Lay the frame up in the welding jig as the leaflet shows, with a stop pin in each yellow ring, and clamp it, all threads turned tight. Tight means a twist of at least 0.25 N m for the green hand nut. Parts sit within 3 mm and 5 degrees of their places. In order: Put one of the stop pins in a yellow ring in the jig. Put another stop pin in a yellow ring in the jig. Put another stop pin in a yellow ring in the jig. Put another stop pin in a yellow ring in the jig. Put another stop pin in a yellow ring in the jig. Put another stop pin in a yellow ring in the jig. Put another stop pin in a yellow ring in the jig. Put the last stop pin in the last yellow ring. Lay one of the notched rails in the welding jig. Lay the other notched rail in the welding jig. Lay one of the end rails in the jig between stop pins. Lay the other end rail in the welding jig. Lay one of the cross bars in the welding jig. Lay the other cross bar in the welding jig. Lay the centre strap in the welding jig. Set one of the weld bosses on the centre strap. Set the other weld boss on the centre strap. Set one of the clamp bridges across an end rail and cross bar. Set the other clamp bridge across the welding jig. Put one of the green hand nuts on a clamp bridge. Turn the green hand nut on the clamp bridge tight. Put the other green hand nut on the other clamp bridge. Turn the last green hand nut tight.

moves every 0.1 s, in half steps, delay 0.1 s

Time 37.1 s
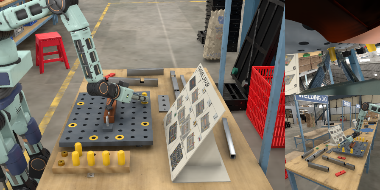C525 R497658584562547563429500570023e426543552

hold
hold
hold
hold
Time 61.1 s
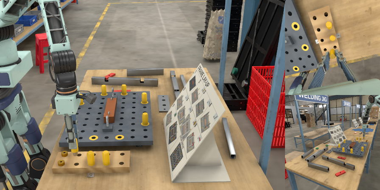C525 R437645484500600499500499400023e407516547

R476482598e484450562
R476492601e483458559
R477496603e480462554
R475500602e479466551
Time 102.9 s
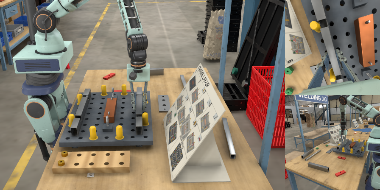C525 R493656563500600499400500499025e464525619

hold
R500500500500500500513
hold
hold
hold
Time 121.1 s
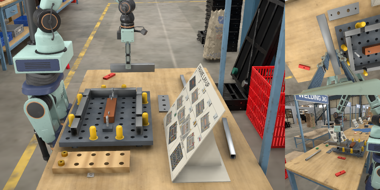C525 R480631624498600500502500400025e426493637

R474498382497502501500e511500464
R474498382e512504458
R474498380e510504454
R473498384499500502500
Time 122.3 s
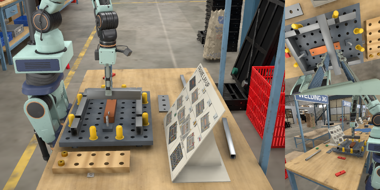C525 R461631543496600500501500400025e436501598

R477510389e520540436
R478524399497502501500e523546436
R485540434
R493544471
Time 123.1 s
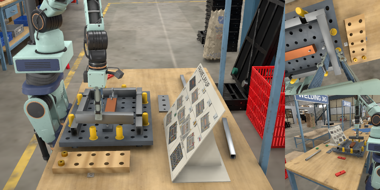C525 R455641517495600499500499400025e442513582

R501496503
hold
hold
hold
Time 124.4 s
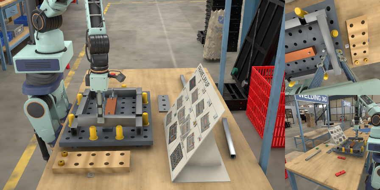C525 R457645518497600500501500400025e443515580

R498508499500500493500
R498506499
R498508499
R500508500
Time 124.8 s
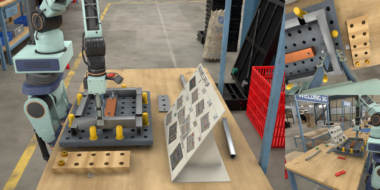C525 R457648518499600500501500400025e441515578

R498508499
R498508499
R498510499
R500508500
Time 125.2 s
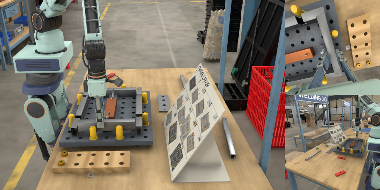C525 R457650517500600500501500400025e442516577

R500508500
R500508500
R498508499
R500508500
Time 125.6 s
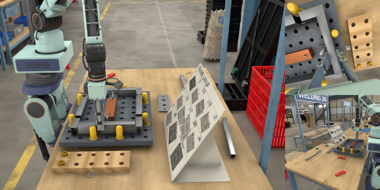C525 R456653517499600500501500400025e442518575

R500508500
R500508500
R500504500
hold
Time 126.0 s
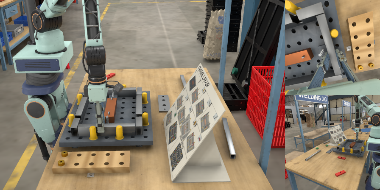C525 R456655517499600500501500400025e443519575

hold
R500500500500500500510
hold
hold
hold
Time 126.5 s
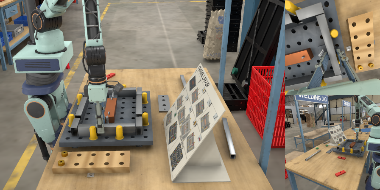C525 R457654517499600500501500400036e443519575

R499496502
R499484502
R502462501500500500504
R503438502
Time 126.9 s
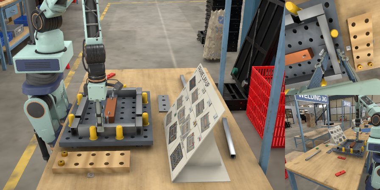C525 R456651517500600500501500400039e442517576

R514426515500494500500
R532432542500484500500
R555454568500476500500
R570480585500468500500e514480561
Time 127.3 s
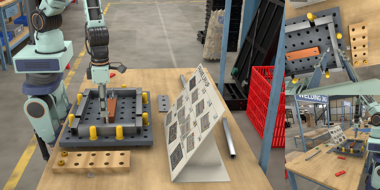C525 R463637526500600499511499401040e439507586

R577496592502464501500e520490555
R579500594502464501500
R577500592500464500500
R574500593500464500500
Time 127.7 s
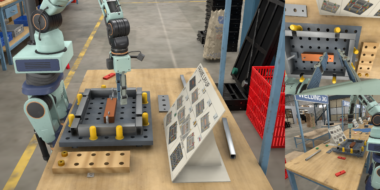C525 R480636546500600499538500407040e443506598

R576500594500466500500
R577500592500466500500
R578500595501464498500
R578500595503464499500
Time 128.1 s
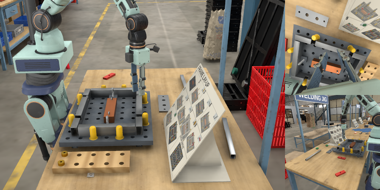C525 R495636564500600499558499419040e446506605

R575502591502466501500
R577502592501464498500e528518541
R578500595501464498500
R577498592501466498500
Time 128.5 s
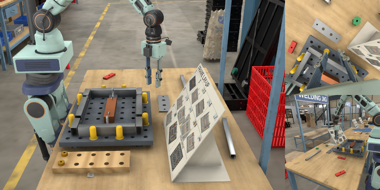C525 R512636585499600500578500438040e451509614

R575500591501466498500
R577500592501464498500
R579500594499464497500
R579500596499464497500
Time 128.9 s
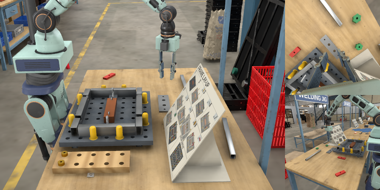C525 R531636608500600500593500464040e459517623

R576500594500464500500
R575500591500464500500
R573510587501466498500
R567528583502470497500
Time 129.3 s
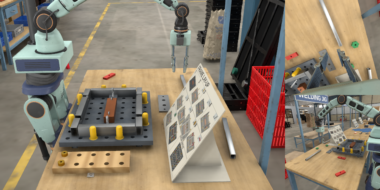C525 R546636626499600499599501487040e465527628

R552554563501478498500
R530586533501488498500
R514598512501494498500
R504582501
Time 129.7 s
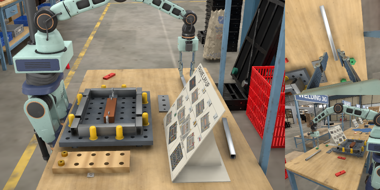C525 R555653638499600499600501502040e474549633

R502556501
R500530500
R500514500
hold
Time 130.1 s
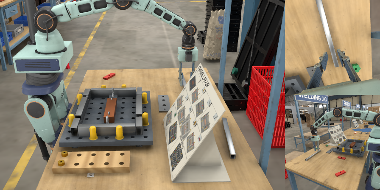C525 R555661638500600500600500502040e476554633

hold
hold
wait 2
R501508503
R502516508498502499500
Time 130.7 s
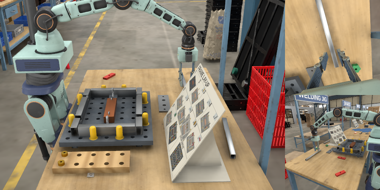C525 R555661638500600500600500502040e476554633

R500528510
R501534506
R502528501
R500516500500500500469
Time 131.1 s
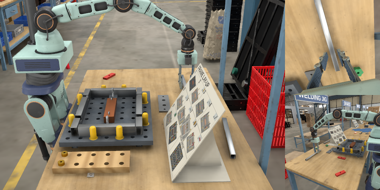C525 R555667639500600499600500501040e476558634

hold
hold
hold
hold
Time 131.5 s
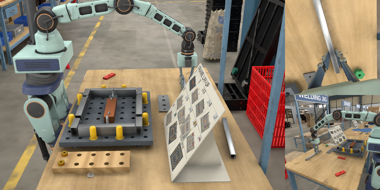C525 R555669639500600499600500501020e476559634

hold
R500498500
R500488500e498492506
R499470497e494478508
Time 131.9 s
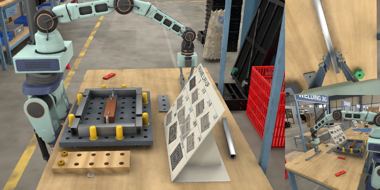C525 R555669639500600499600500501019e476559634

R495442494500502500500
R485420487503506499500
R468408468504514501500
R448410449504522501500
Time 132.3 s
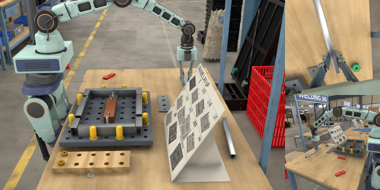C525 R553656637501600499600499498019e472543633

R430428432503530502500
R420446422503534502500
R415464419505536503500
R413474415505536503500
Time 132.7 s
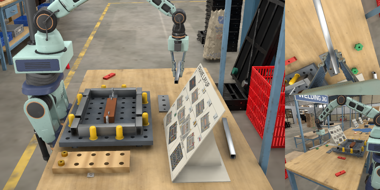C525 R538642622501600502597499475019e462521626

R413484415505536503500
R411492414505538503500
R413496415505538503500
R413498415505536503500e468468466
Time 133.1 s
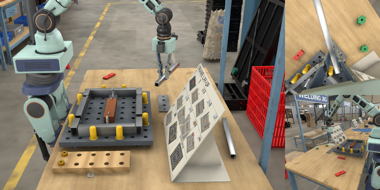C525 R518639603501600505586502449019e453510617

R411498414504536505500
R411498414504538505500
R411498414505538503500
R413498415505536503500
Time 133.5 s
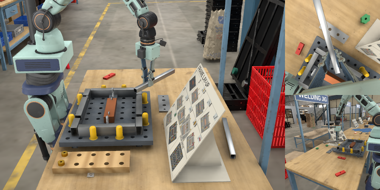C525 R501639587500600508570505429019e448506611

R411498414504536505500
R414498416505536506500
R414498416504536505500
R413500415504536505500
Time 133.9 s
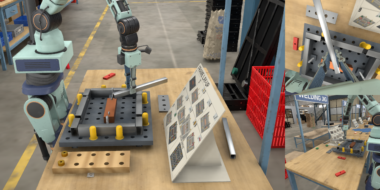C525 R480639565500599512544511411019e440503599

R411502414504536505500
R412504417504536505500e486510454
R413508418504536505500e490516454
R422512424504534505500
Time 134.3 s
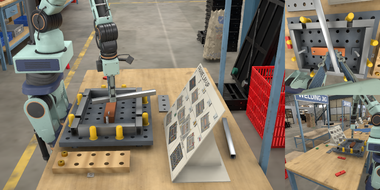C525 R460640547499599515518515403019e437505588

R439520441502526504500
R460524460501516503500
R481520482499508502500
R496512495
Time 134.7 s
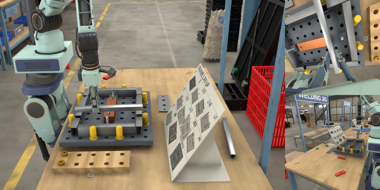C525 R449644535499599517500517401019e437510580

hold
R502500501
hold
hold
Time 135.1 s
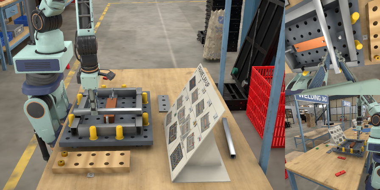C525 R449646535499599517500517401019e437510580

hold
R500500500
R500506500501498498500
R500510500
R501510498
R503508499499500497500
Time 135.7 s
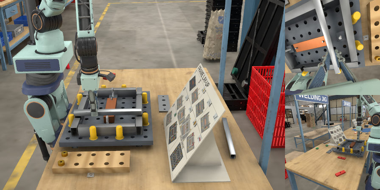C525 R449648535499598517501517402019e437511579

R500508500
R499504497
R501502496498498499500
R500502500486498500500
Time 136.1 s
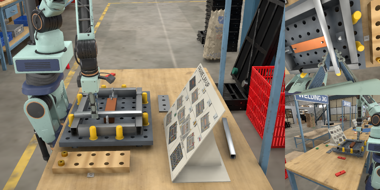C525 R449649535500599517501517401019e438512578

R499502504474500499500
R499500504477500498500
R499504504486500500500
R502508501
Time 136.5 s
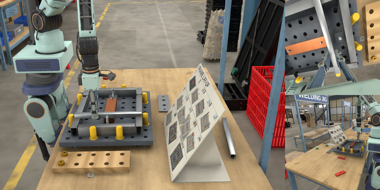C525 R449650535500600502501502400019e438508584

R502508501498500499500
R500508500
R499510502
R499510502
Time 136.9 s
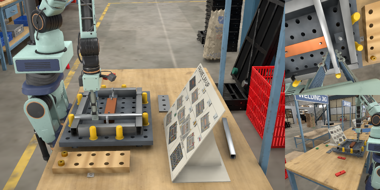C525 R449653536500600500501500400019e439509583

R500508500
hold
hold
R500498500
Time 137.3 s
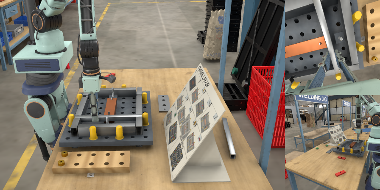C525 R449654536500600500501500400019e439510583

hold
hold
hold
R500500500500500500513
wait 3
